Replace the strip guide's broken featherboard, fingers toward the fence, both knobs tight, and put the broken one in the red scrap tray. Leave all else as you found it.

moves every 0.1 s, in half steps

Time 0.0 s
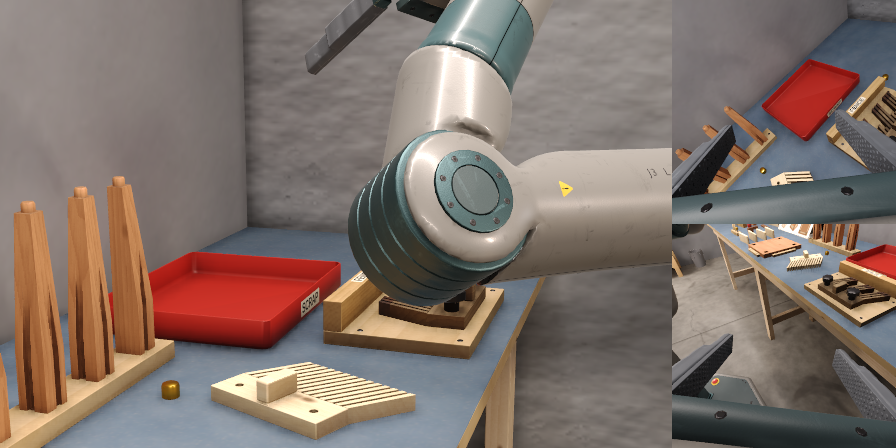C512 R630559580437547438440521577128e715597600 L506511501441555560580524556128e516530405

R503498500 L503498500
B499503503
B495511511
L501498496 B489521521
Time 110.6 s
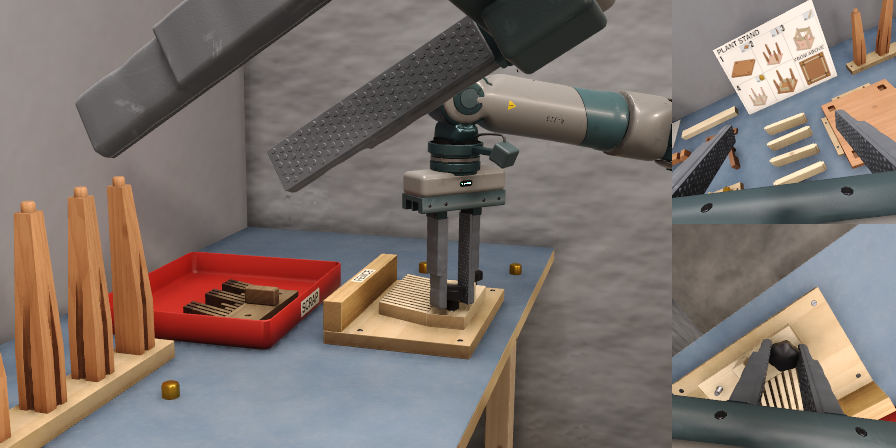C512 R536586541500600500408500461032e619533557 L484511348420555525544524586128e539530268

R504500501500654500500
R504500501500654500500
R504500501500654500500
R504500501500654500500
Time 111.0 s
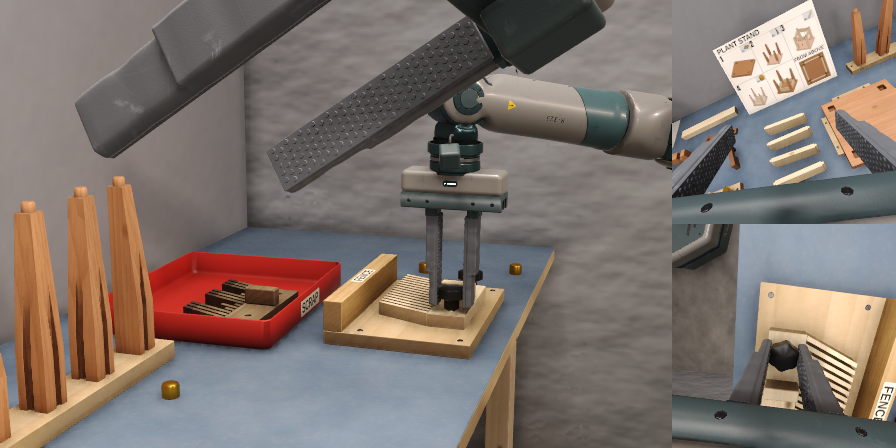C512 R536586541500600500410500544032e619532557 L484511348420555525544524586128e539530268

R504500501500654500500
R504500501500654500500
R504500501500654500500
R504500501500654500500
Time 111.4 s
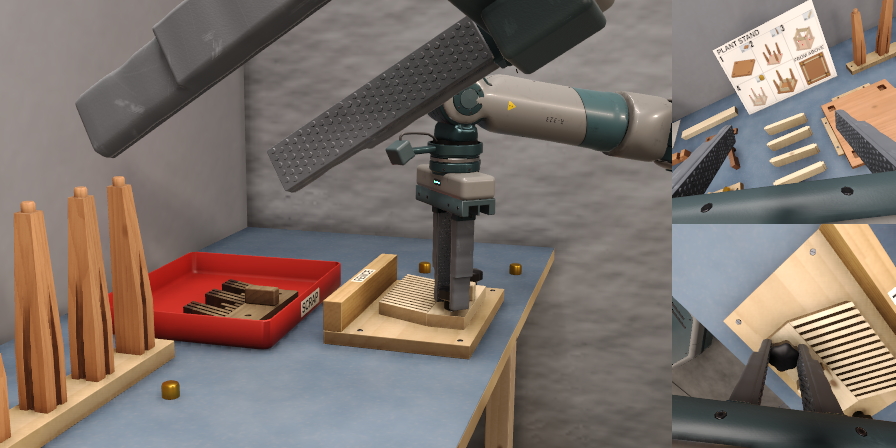C512 R536586541500600500474500597032e619533557 L484511348420555525544524586128e539530268

R504500501500654500500
R506500500500654500500
R506500500500654500500e500498500
R506500500500654500500
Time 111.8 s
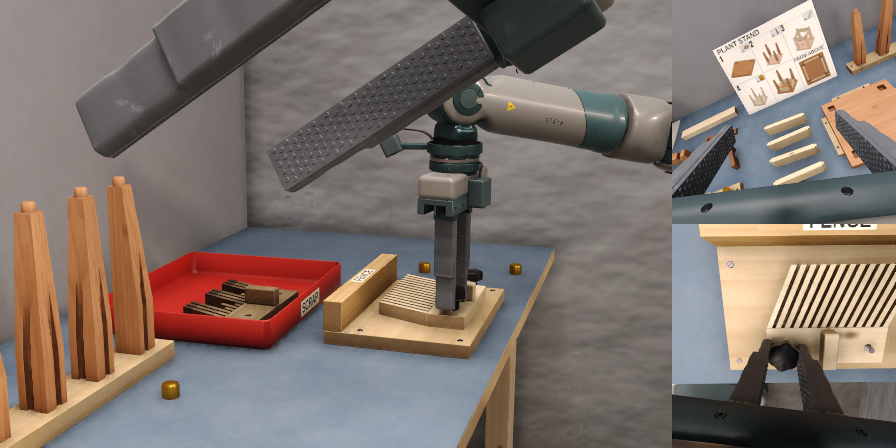C512 R536586541500600500556500583032e618533557 L484511348420555525544524586128e539530268

R506500500499654501500
R506500500499654501500
R506500500499654501500
R506500500499654501500
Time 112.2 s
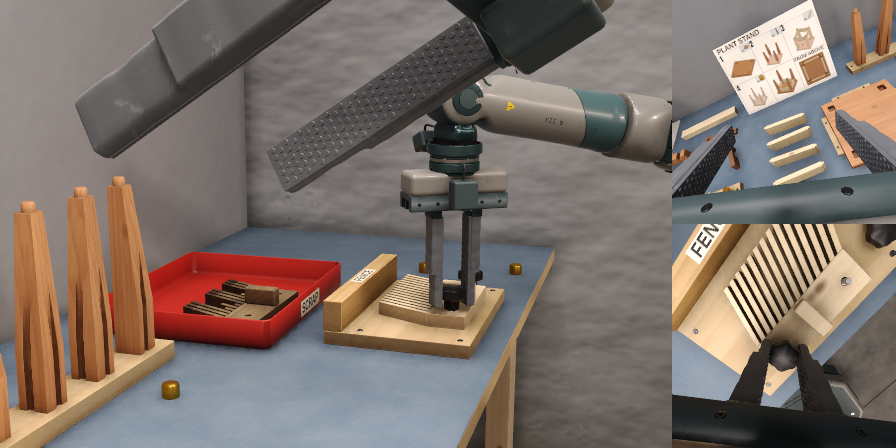C512 R536586541500600500599500512032e618533557 L484511348420555525544524586128e539530268

R503500500499654501500
R503500500500652500500
R503500500501616501500
R503500500501570501512
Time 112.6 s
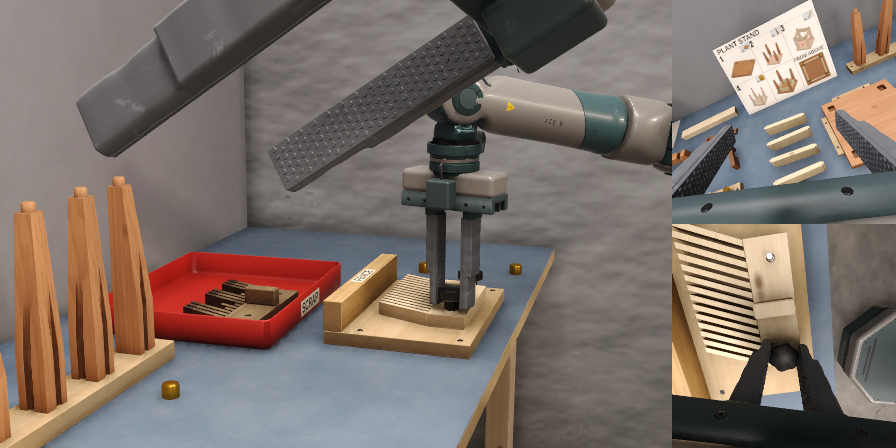C512 R536586541500600500577500436032e618534557 L484511348420555525544524586128e539530268

hold
hold
hold
hold
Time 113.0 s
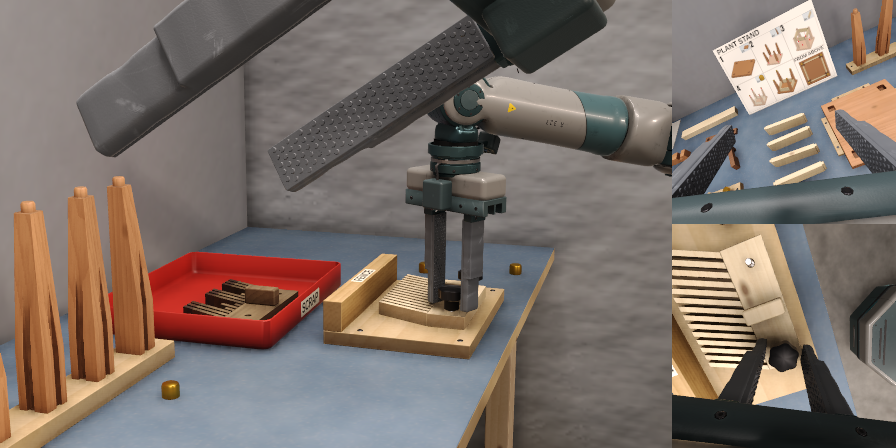C512 R536586541500600501568500427044e618534557 L484511348420555525544524586128e539530268

hold
R503498500499452501500
R503498500497404500500
R503498500499366499500
R503498500500354500500
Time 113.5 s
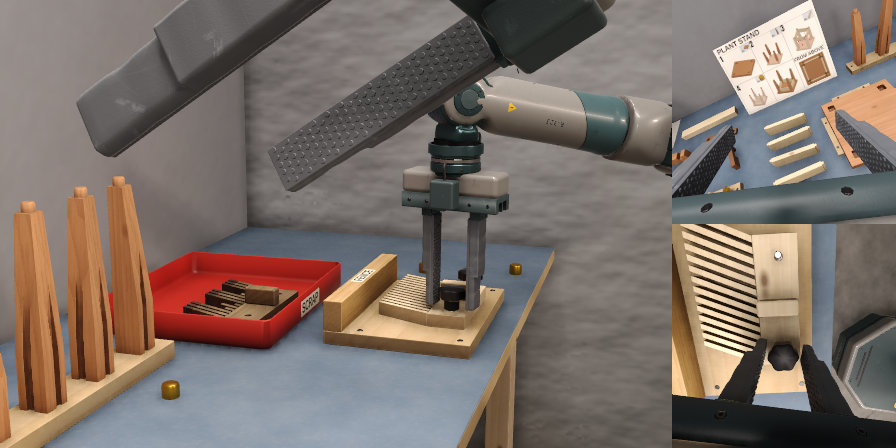C512 R536586541500600500591500459044e619534557 L484511348420555525544524586128e539530268

R503498500500348500500
R503498500500348500500
R501498501500346500500e500490500
R501498501499346501500
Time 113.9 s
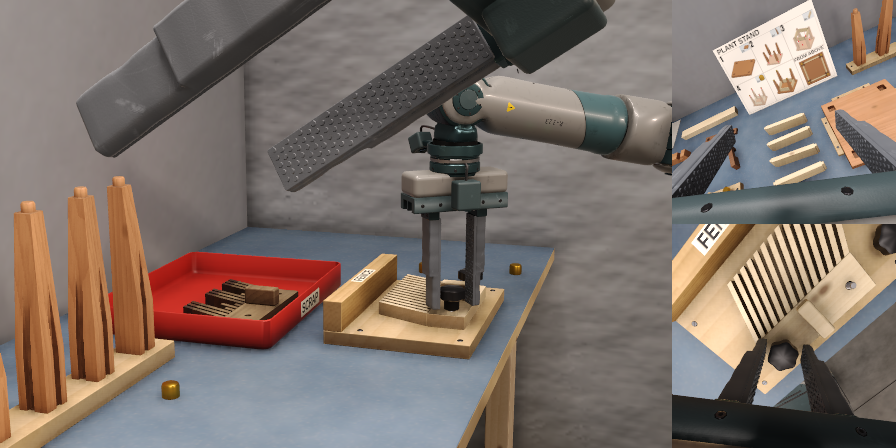C512 R536586541501600500591499541044e618534557 L484511348420555525544524586128e539530268

R501498501499346501500
R503498500500346500500
R503498500500346500500
R503498500500346500500
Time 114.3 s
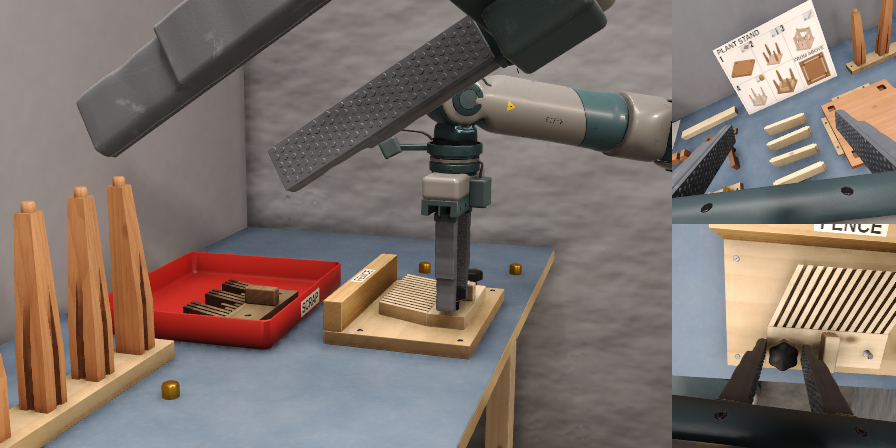C512 R536586541500600500529500596044e618533557 L484511348420555525544524586128e539530268

R503498500500346500500
R503498500500348500500
R503498500499348501500
R503500500500346500500
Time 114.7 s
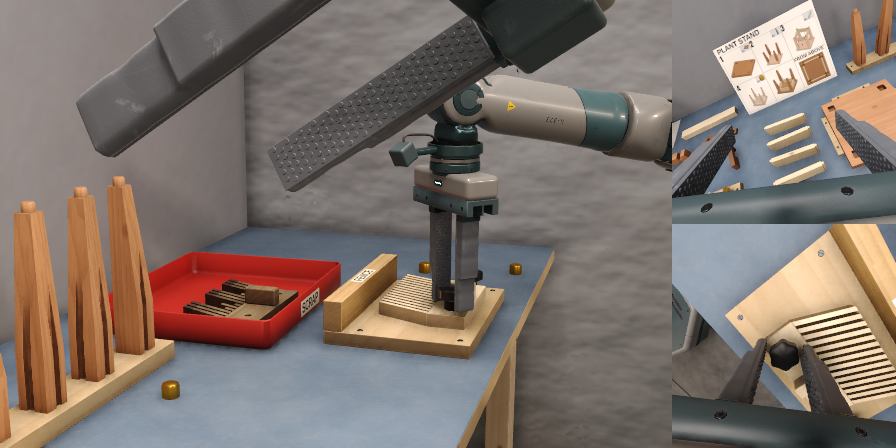C512 R536586541500600500447500585044e619533557 L484511348420555525544524586128e539530268

R503500500500346500500
R503500500500346500500
R501498501500346500500
R501498501499346499500
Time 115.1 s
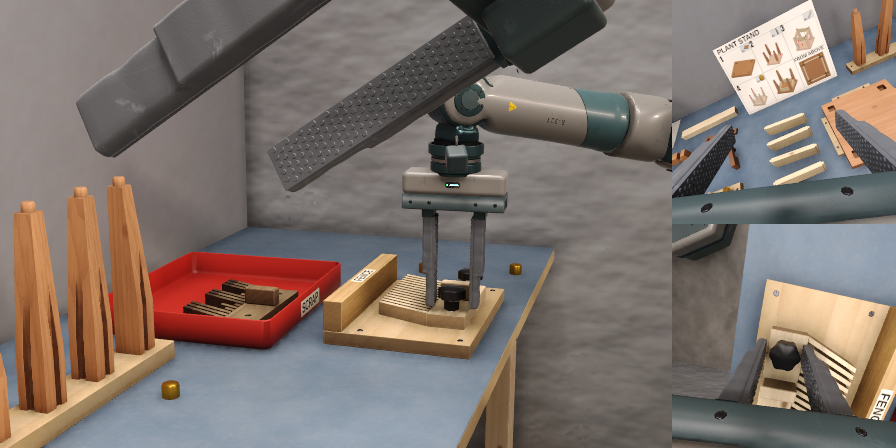C512 R536586541500600500401500516044e619533557 L484511348420555525544524586128e539530268

R501498501500346500500
R503498500500348500500e497492500
R503498500500348500500
R503498500500346500500
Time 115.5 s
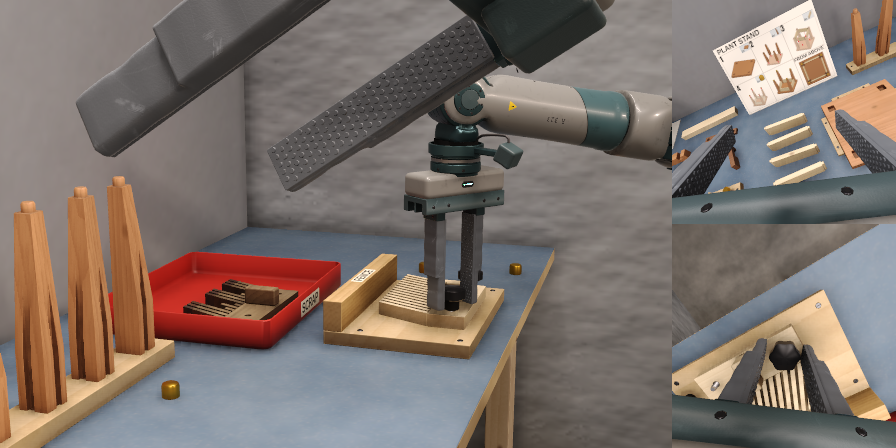C512 R536586541500600500423500436044e619532557 L484511348420555525544524586128e539530268

R503498500500350500500
R503498500500384500500
R501498501500430500460
R501498501500470500460
